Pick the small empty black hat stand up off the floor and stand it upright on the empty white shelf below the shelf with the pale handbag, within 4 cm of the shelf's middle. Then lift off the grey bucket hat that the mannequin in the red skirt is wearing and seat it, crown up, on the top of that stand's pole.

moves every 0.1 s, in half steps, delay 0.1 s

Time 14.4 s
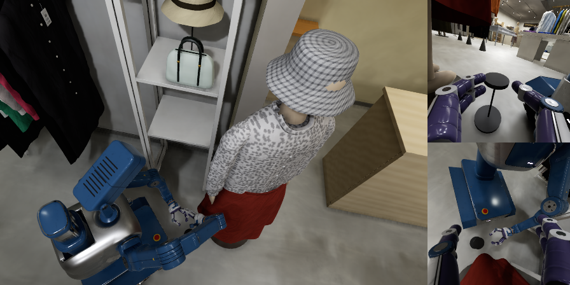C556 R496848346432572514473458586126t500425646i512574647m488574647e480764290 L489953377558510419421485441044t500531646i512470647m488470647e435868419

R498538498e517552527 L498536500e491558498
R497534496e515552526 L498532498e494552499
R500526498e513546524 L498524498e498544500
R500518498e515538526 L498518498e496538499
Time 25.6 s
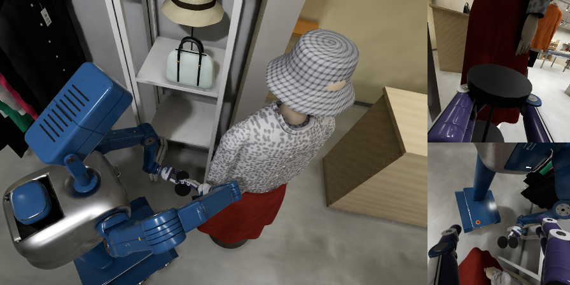C556 R496750346432572513473458586126t500425646i512574647m488574647e478670288 L489849412595508469471485406000t500498642i512499644m488500644e434764431

R497452496e524468540 L498450498e498466498
R497456494e526470540 L498454498e496470499
R497454496e526468540 L498452498e496466499
R497454496e526470540 L497454496e496468499
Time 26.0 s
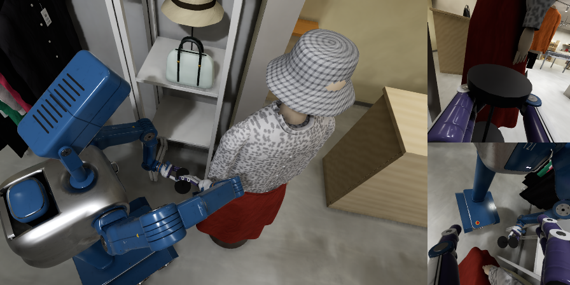C556 R496741346432572513472458586126t500425646i512574647m488574647e478660288 L489840412595508470471485406000t500498642i512499644m488500644e434755431

R497456494e526470540 L497456496e496470499
R495454495e526470540 L497454496e496468499
R495452495e524468540 L498450498e496464501
R497454496e526470542 L496452499e496466501
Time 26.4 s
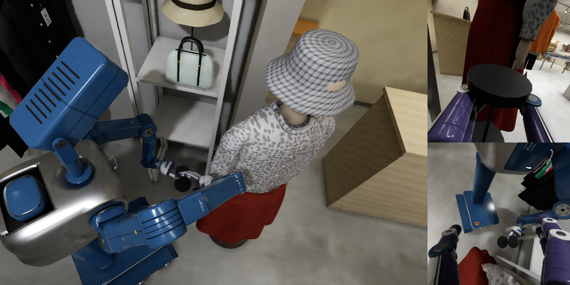C556 R496732346432572513473458586126t500425646i512574647m488574647e478651288 L489831412595508469471485406000t500498642i512499644m488500644e434746431

R497454496e526470542 L496452499e496466501
R497456496e526470542 L497454496e496468499
R497454494e526470542 L497452496e496466499
R497456494e526470542 L497454496e496468499
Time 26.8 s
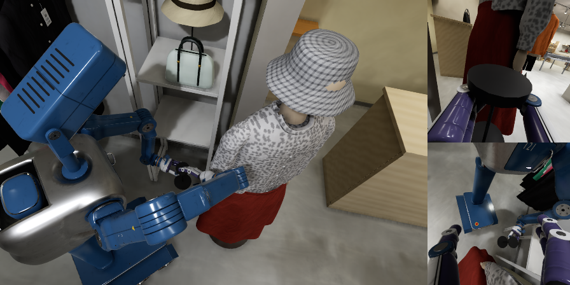C556 R496723346432572514472458586126t500425646i512574647m488574647e478642288 L489821412595508469471485406000t500498642i512499644m488500644e434737431

R495454495e526470542 L497452496e496466499
R495454495e527470544 L498452498e496466499
R497454496e527470544 L498454498e496468499
R497454496e527470544 L496454499e496468499
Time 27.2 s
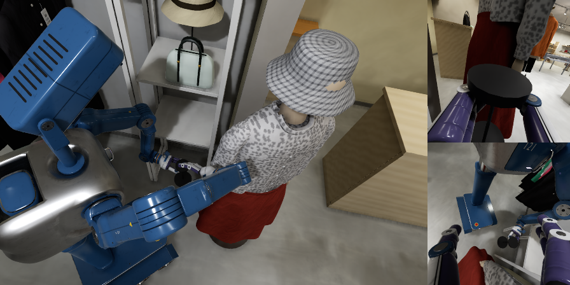C556 R496714346432572513472458586126t500425646i512574647m488574647e478633288 L489812412595508470471485406000t500498642i512499644m488500644e434728431

R497456494e527472544 L495456497e496470499
R497458494e529472543 L497456496e496470499
R497460494e531472545 L497458496e493474497
R495468495e531476547 L497468496e491482498
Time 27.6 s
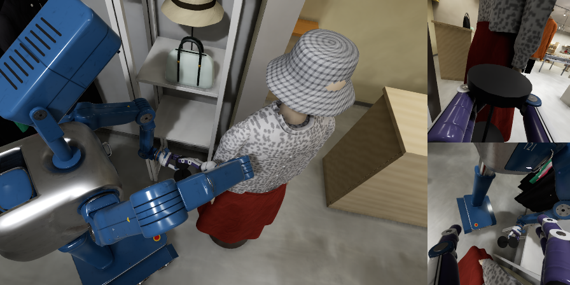C556 R496705346432572513472458586126t500425646i512574647m488574647e478624288 L489804412595508470471485405000t500498642i512499644m488500644e434719431

R495476495e531486545 L495476497e493488497
R497486494e529500545 L495484497
hold
hold
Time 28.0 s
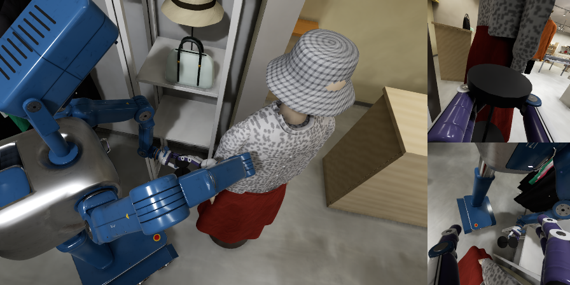C556 R496702346432572513472458586126t500425646i512574647m488574647e479619288 L489800412595508469471485406000t500498642i512499644m488500644e433715430

hold
hold
R509482502510502498500t500503500i500497500m500497500 L497484517498494500500
R524470510522504496500t500512500i500488500m500488500 L499470537496484501500
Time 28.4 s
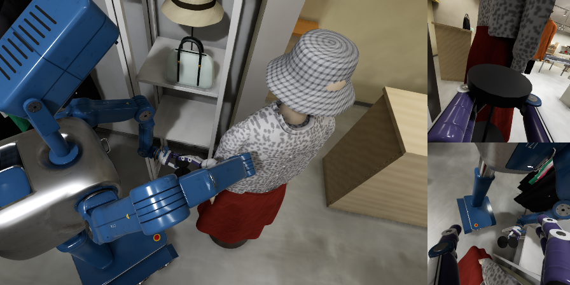C556 R496702346432572514472457586126t500425646i512574647m488574647e479619288 L489800412595508470471485405000t500498642i512499644m488500644e433714430

R539458513529506494500 L501458557496476499500
R545452512535506493500t500510499i500490499m500490499 L500454565498472498500
R547450512537506493500t500507499i500490499m500490499 L500450573500468500500
R547448513539508493500t500506500i500489500m500489500 L499446580500466500500
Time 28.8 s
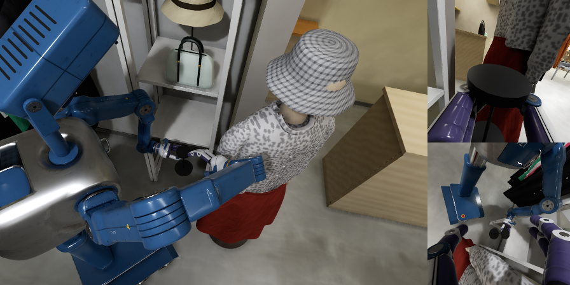C556 R505693350435570532473441576104t500438646i512560647m488560647e480620282 L490793425599507486488483402000t500498642i512499644m488500644e433708434

R547446512539508493500t500506500i500488500m500488500 L498446586500464500500
R547446510539508491500t500506500i500487500m500487500 L496448586500464498500
R548446507539510491500t500507500i500488500m500488500 L494452589500462498500
R546446508537510493500t500508500i500488500m500488500 L494458589500462500500
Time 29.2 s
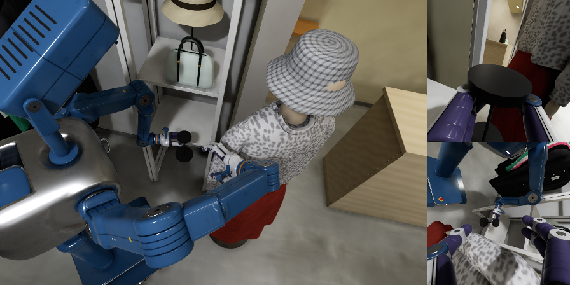C556 R516683354441561553472423558082t500446645i512545646m488545646e482624275 L490782444599507512513482402000t500498642i512499644m488500643e433698438

R544446506537510493500t500509500i500488500m500488500 L493466591500462500500
R542448504539510491500t500509500i500488500m500488500 L491472595502460500500
R541446502539510491500t500509500i500488500m500488500 L490480598500460500500
R538446499539510491500t500509500i500490500m500490500 L489484596500460502500
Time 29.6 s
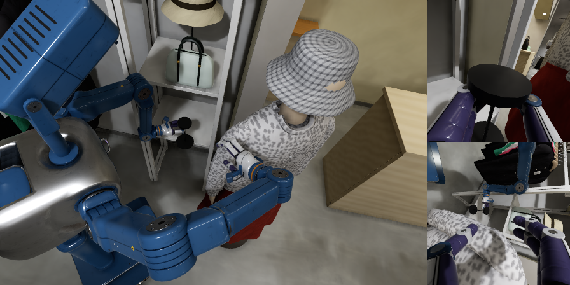C556 R526672357448548571470412537058t500456646i512531647m488531647e484627270 L489777464592506538538482409000t500498642i512499644m488500643e432692440

R538446499539512491500t500512500i500495500m500495500 L488488598500458502500
R534446498537512491500t500512500i500497500m500497500 L489490594500460500500
R532446498537512491500t500512500 L489492594500460500500
R532448498537514491500t500503499i500495499m500495499 L489496592500460502500
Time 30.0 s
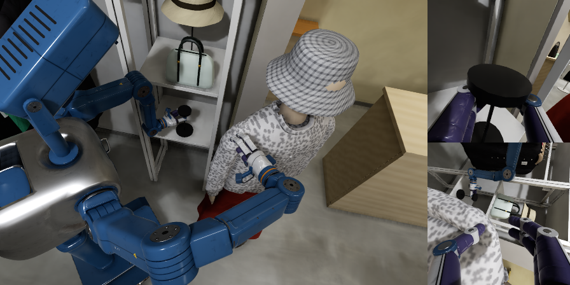C556 R535660358457530585465407515037t500469646i512524647m488524647e486630267 L487775486578507562562482424000t500498642i512499644m488500643e431690442

R532448498537514491500t500511496i500489497m500489497 L488500590500460502500
R530448498537514489500t500505499i500497499m500497499 L489504583502460500500
R529450501537514489500t500511498i500495499m500495499 L491510573502464500500
R529450501537516491500t500498502i500506502m500506502 L496516564500466500500
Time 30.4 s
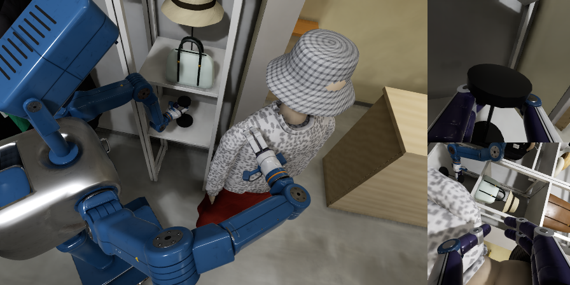C556 R543649360466509594458409494021t500479644i512517645m488517645e487633265 L484776505558506581581483444000t500498642i512499644m488500643e431692441

R529452501537516491500 L499520551498472502500
R527452501537516491500 L503526538498476502500
R524456500535516491500 L501532518
R522456500533518492500 L498536502498494500500
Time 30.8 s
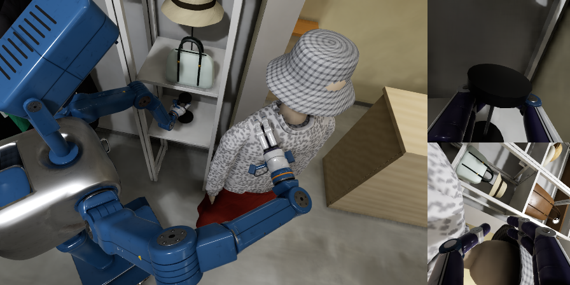C556 R550639362476486596451416476028t500477645i512522647m488522647e488633266 L485782516542506591590483460000t500498642i512499644m488500643e431702439

R520462500529518492500 L495532493
R516464499527516493500 L495524493i500519489
R514470497523514494500 L493512493t500489492i500509494m500508495
R512472500520514496500 Lt500510501i500490501m500490501
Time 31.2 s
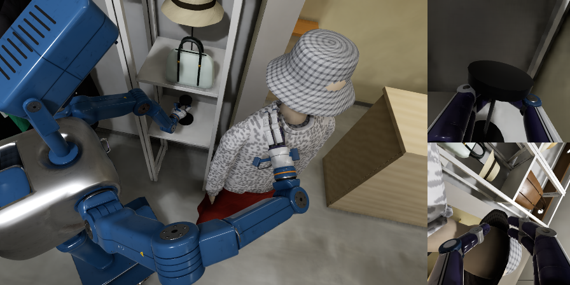C556 R556631363484468593443426465029t500476645i512523647m488523647e489633268 L485789516541506591590482461000t500498642i512500644m488500644e430711437

R512478498516512497500 L493498495t500523503i500481502m500480502
R507482497514510497500 L491498494t500525504i500479502m500479502
R503488493 L486496480500500500500t500521504i500482502m500482503
L479496465
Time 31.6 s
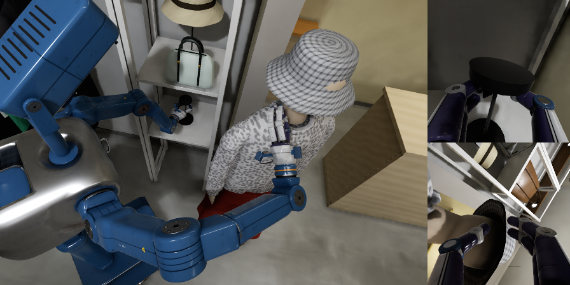C556 R558627364490458590438431461029t500476645i512523647m488523647e490633270 L485789515541507591590483460021t500520645i512482646m488482646e430711437

L472496448m500495501
L468498437
L466496429
R497498494500502500500 L466490429
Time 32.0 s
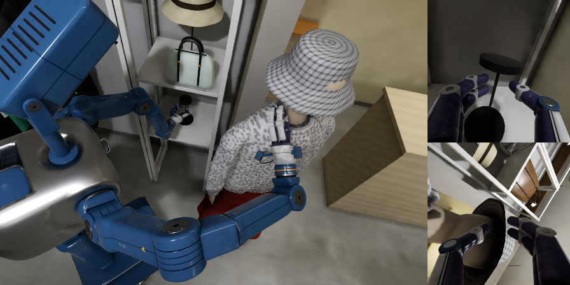C556 R558627364490458590438432461029t500476645i512523647m488523647e490633270 L480790505542507591590483460034t500526646i512475646m488475647e433707435

L469482435
R497496493 L470476440
L474476450
L478478459
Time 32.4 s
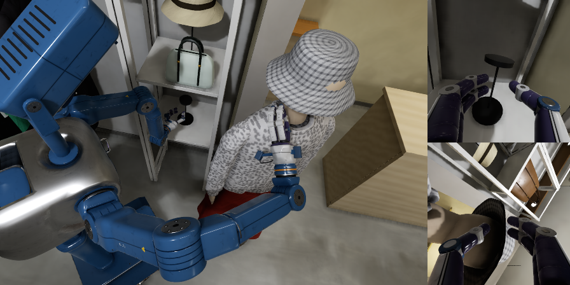C556 R558627364490458590438432462029t500476645i512523647m488523647e490632271 L474786492542507591590483460034t500526646i512475646m488475647e437701431

L487486476
L494494489
hold
hold
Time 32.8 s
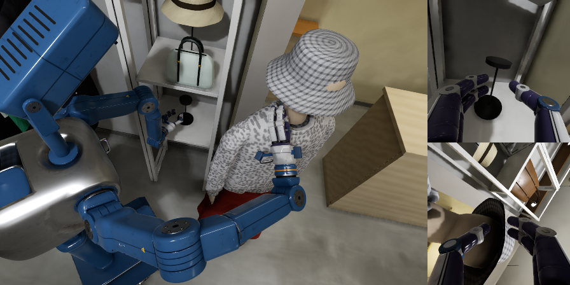C556 R558627364490458590438432462029t500476645i512523647m488523647e490632270 L472784488541507591590483460034t500526646i512475646m488475647e439698429

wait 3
L495498497
hold
hold
L496498499
hold
R496488501i500499500m500499500
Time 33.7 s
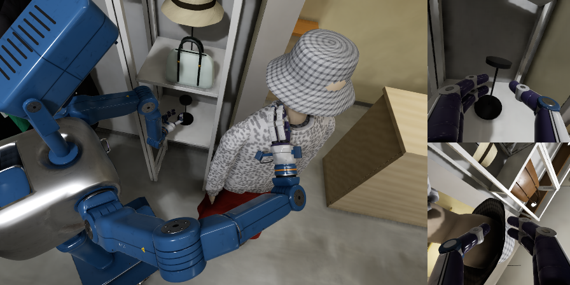C556 R558627364490458590438432462029t500476645i512523647m488523647e490632270 L472784488541507591590483460034t500526646i512475646m488475647e439698429

R497468515
R497456529
R499458537
R501464536
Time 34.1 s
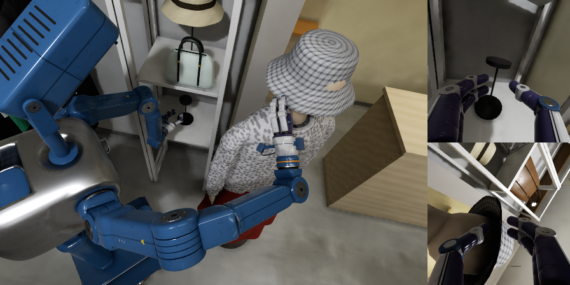C556 R559621369490458590438432462028t500476645i512522647m488522647e489630275 L472784488541507591590483460034t500526646i512475646m488475647e439698429

R504472530
R501482516
R499490504
hold
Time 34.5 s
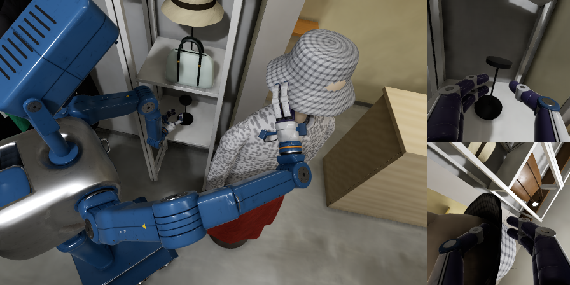C556 R560616375490458590438432462028t500476645i512522647m488522647e489627283 L472784488541507591590483460034t500526646i512475646m488475647e439698429

hold
Rt500504500i500495500m500495500
hold
Rt500504500i500495500m500495500
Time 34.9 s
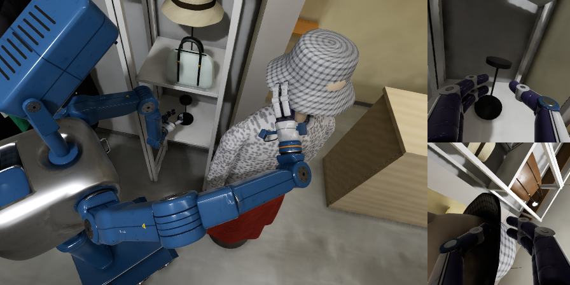C556 R559616375490458590438432462024t500478645i512520647m488520647e489627284 L472784488541507591590483460034t500526646i512475646m488475647e439698429

Rt500504500i500495500m500495500
Rt500504500i500495500m500495500
Rt500504500i500495500m500495500
Rt500504500i500495500m500495500
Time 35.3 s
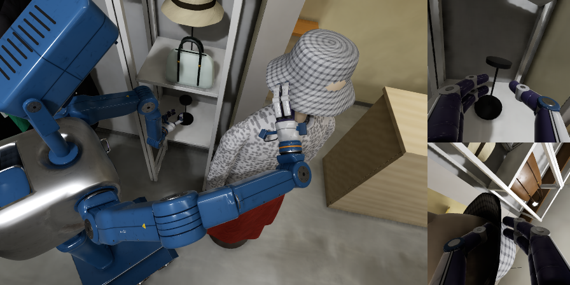C556 R560616375490458590438432462013t500483645i512514647m488514647e489627284 L472784488541507591590483460034t500526646i512475646m488475647e439698429

Rt500504500i500495500m500495500
Rt500504500i500495500m500495500
Rt500504500i500495500m500495500
Rt500504501i500495500m500495500
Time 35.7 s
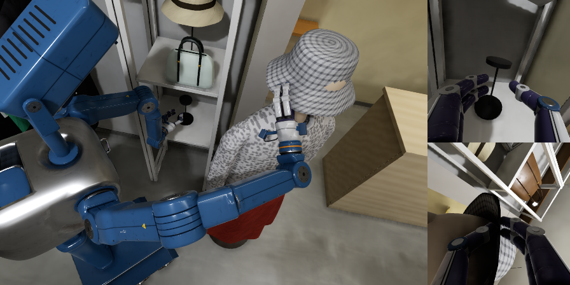C556 R560616375490458590438432462003t500488645i512508647m488509647e489627284 L472784488541507591590483460034t500526646i512475646m488475647e439698429

Rt500504501
Rt500501499i500499499m500498499
Rt500512493i500491495m500489494
Rt500523486i500482490m500479489
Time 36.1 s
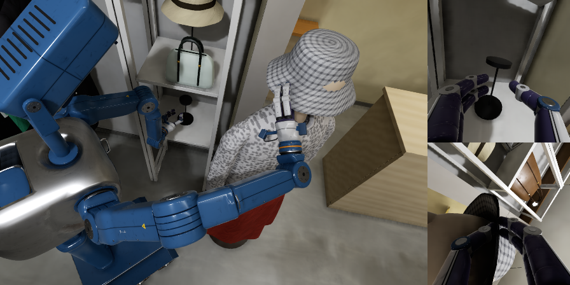C556 R560616375490458590438432462000t500490646i512505647m488507647e489627284 L472784488541507591590483460034t500526646i512475646m488475647e439698429

Rt500530480i500477486m500474484
Rt500528481i500478487m500475485
R497490494502500500500i500478487m500475485
R499472494504498499500
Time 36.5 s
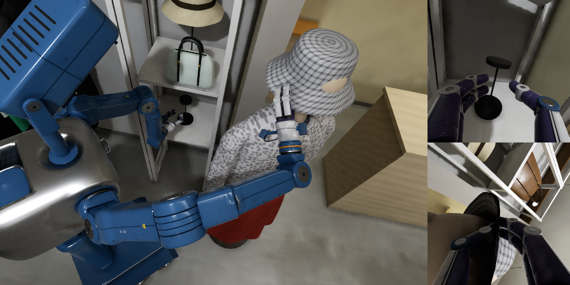C556 R560616375490458590438432462000t500493644i512503645m488505646e489627284 L472784488541507591590483460034t500526646i512475646m488475647e439698429

R499450496508494499500t500527482
R499434496510492498500
R497420496512492498500i500476486m500477487
R495414497512494498500t500527483i500474485
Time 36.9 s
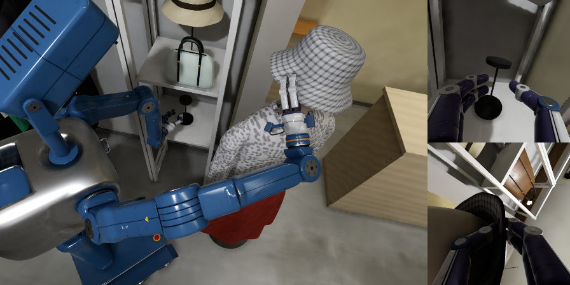C556 R560605375485454587439435455000t500493643i512506646m488504646e489627288 L472784488541507591590483460034t500526646i512475646m488475647e439698429

R493416493512494498500
R491420494512494498500
R491430494510496498500
R493446495508496499500
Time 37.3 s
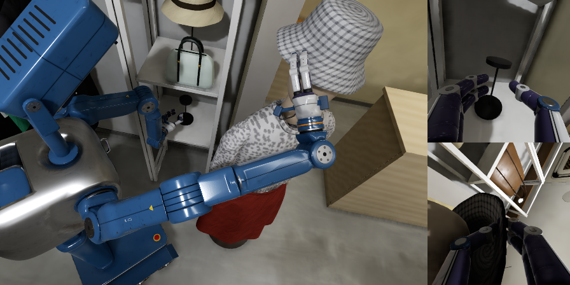C556 R560588375480448583441439447000t500493644i512505646m488504646e491628295 L472784488541507591590483460034t500526646i512475646m488475647e439698429

R491464496
R489484496504500499500
R490496492
hold
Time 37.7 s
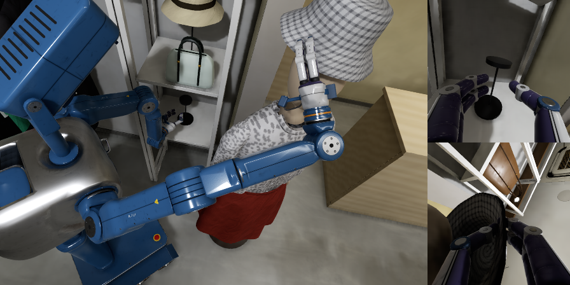C556 R560581375477446581441441444000t500493644i512506646m488504646e493630300 L472784488541507591590483460034t500526646i512475646m488475647e439698429

hold
R477496494501502494500 L504482487507508503500t500502500i500498500m500498500
R457484496499500484500t500526483i500473484 L511466473512514508500
R433478500498494480500 L517450462516518511500
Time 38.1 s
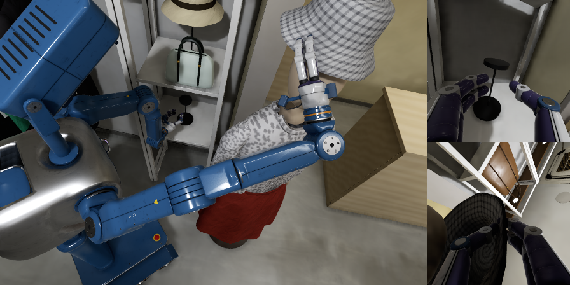C556 R558579375476446581439444444000t500493644i512506647m488504646e493629300 L473782486544505589589485457036t500527646i512474647m488474647e439698429

R414482508496488480500 L520440456521522512500
R401490516497480484500 L523434451525524512500
R395500526495476487500 L525430449527526511500
R396516532496474491500 L525428449527528511500
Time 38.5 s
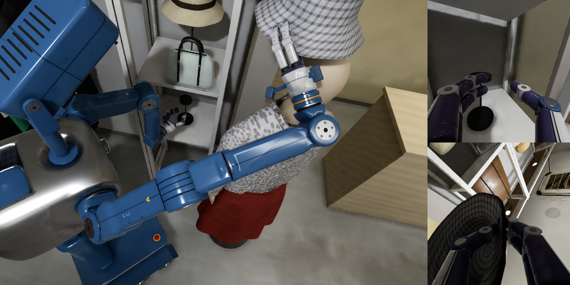C556 R541574377460452578437452439000t500493643i512506646m488504646e488625301 L479769477558497582582501442038t500528646i512473647m488473647e441691427

R402530531495474493500 L523428449527528511500
R411544527493474495500 L525426447527528511500
R422552519493478495500 L524426445528526509500
R435556512493482497500 L524424445528526509500
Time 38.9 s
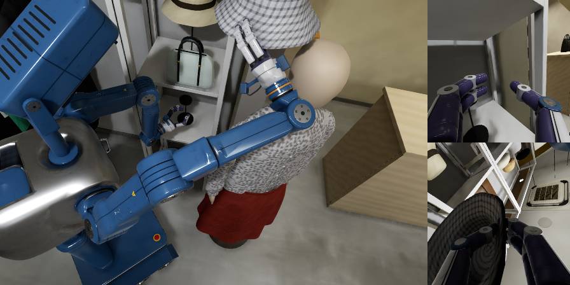C556 R522581384444457571447452430000t500493643i512506646m488504646e480619302 L484754466573489567568519429038t500528646i512473647m488473647e443681424

R447556508493486497500 L522422445528526509500
R458554506493490497500 L521420447528528509500
R464548503493492495500 L519420450530528507500
R470540502493494495500t500526484i500472483 L515418452529526505500
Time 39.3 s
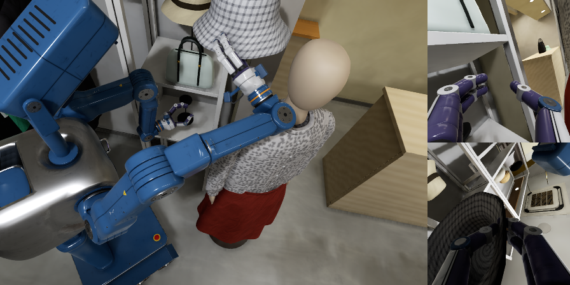C556 R512593386438461568453449428000t500493644i512506646m488504646e474616302 L490738455585483550552539424038t500528646i512473647m488473647e442669420

R476534500495494497500 L513414453531524504500
R484518499 L512412453533524502500
L510410455532524498500
R495498497500500498500 L507406462531522494500
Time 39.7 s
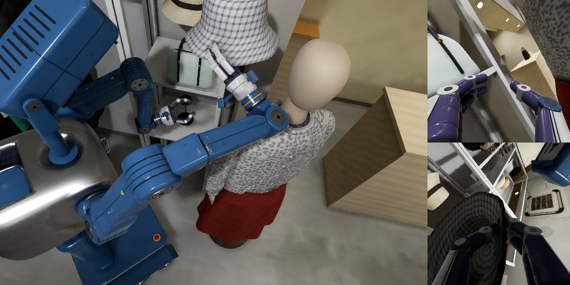C556 R508599387435464567455448428000t500493644i512505646m488504646e473615302 L493721445593476530538557427038t500528646i512473647m488473647e438655418

L506402464533520492500
L502402465533518490500
L500402467532518488500
L498400466534518485500
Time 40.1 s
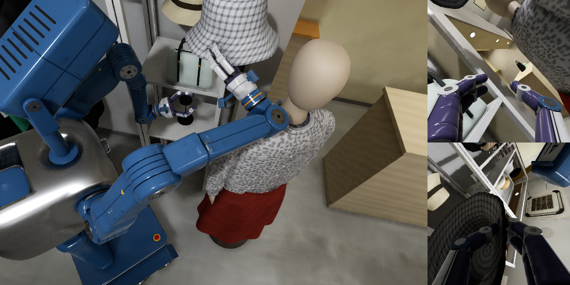C556 R509599387434465567455448428000t500493644i512505646m488504646e473615302 L494701438594467511532571437038t500528646i512473647m488473647e431641417

L494400469534518484500
L492402469531518482500
L491404471531516482500
L490406469531516482500
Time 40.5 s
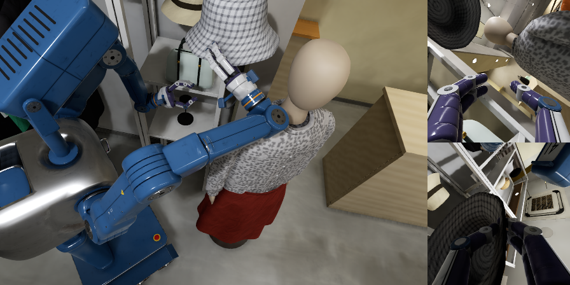C556 R508599387434465567455448428000t500493644i512505646m488504646e473615302 L494680431589456490534580451038t500528646i512473647m488473647e419629417

L488410470531516480500
L486412470533516480500
L485414472533514482500
Ri500472482m500478487 L485416472533514482500
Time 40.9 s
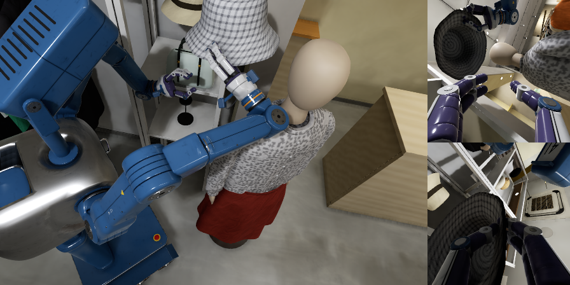C556 R509599387434465567455448428000t500493644i512505646m488504646e473615302 L492662425581449470541585467038t500528646i512473647m488473647e408621416

L483418475531514480500
L483422477531514480500
L484424479531512480500
L484424481533512480500
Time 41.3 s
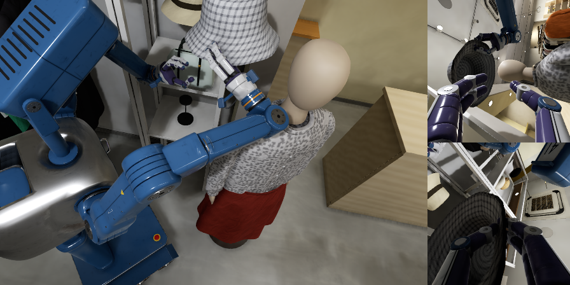C556 R508599387434465567455448428000t500493644i512505646m488504646e473615302 L489645420570448451550584482038t500528646i512473647m488473647e398616415

L483428485531512482500
L483430487531514482500
L484430489533512482500
L486432490531512482500
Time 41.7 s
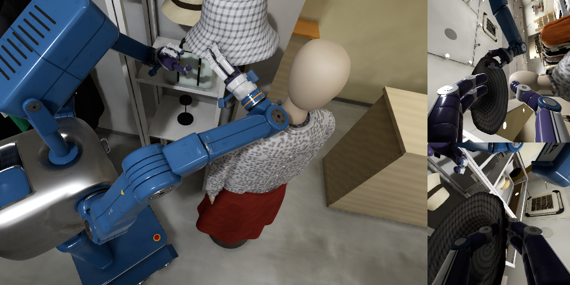C556 R508599387434465567455448428000t500493644i512505646m488504646e473615302 L486631416558452434560580495038t500528646i512473647m488473647e392613414

L489438494529510482500
L491446496526508485500
L492452500524506485500
L494456499522506488500
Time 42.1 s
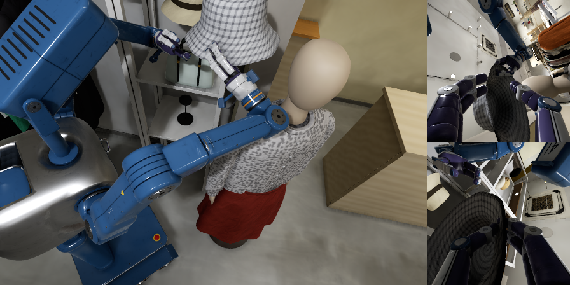C556 R509599387434465567455448428000t500493644i512505646m488504646e473615302 L484619415548461421569572507038t500528646i512473647m488473647e389612414

L494464499519506490500
Rt500525485i500471481 L496470499515504491500
L496474501513502492500
hold
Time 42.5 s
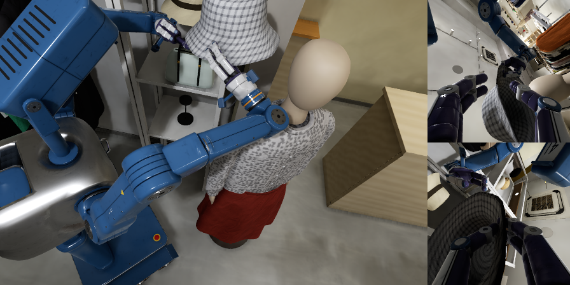C556 R508599387434465567455448428000t500493644i512505646m488504646e473615302 L484612416542469415575565513038t500528646i512473647m488473647e390613414

hold
L495496497500500500500
L495496497
hold
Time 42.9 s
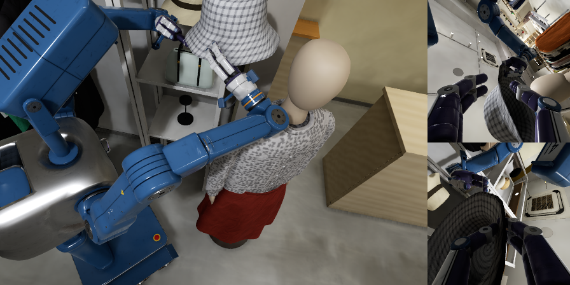C556 R508599387434465567455448428000t500493644i512505646m488504646e473615302 L484611416541471414575564514038t500528646i512473647m488473647e391613415

L497498496500500498500
L505490493495498495500
L516484487492496491500
L525476479492496491500
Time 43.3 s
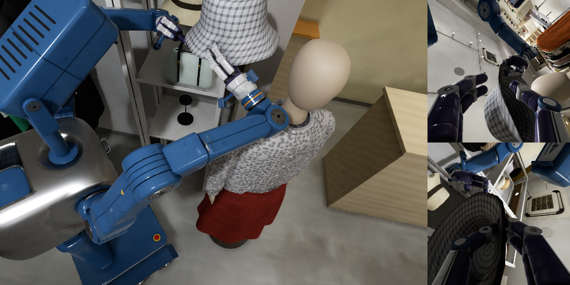C556 R508599387434465567455448428000t500493644i512505646m488504646e473615302 L485610415541468415577563513038t500528646i512473647m488473647e392613414

L527470472493496493500
L525470469
L521472472
L516476477
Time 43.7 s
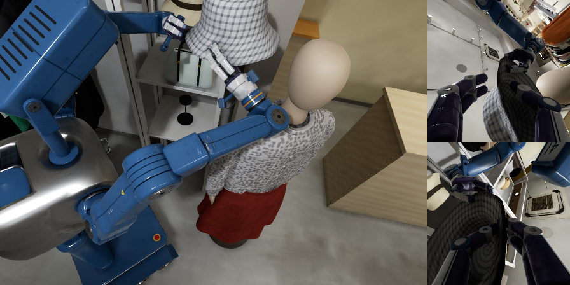C556 R509599387434465567455448428000t500493644i512505646m488504646e473615302 L491605410542463417579560513038t500528646i512473647m488473647e396613409

L510480480
R495498497 L504488487
hold
L495498497
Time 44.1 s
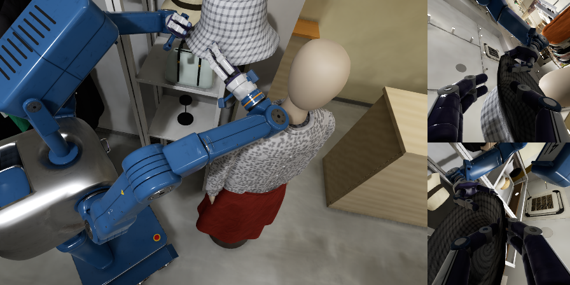C556 R509599387434465567455448428000t500493644i512505646m488504646e473615302 L494601407542463417579560513038t500528646i512473647m488473647e399613406

Lt500494500i500505500m500506500
hold
Lt500494500i500505500
Lt500494500i500505500m500506500
Lt500494500i500505500m500506500
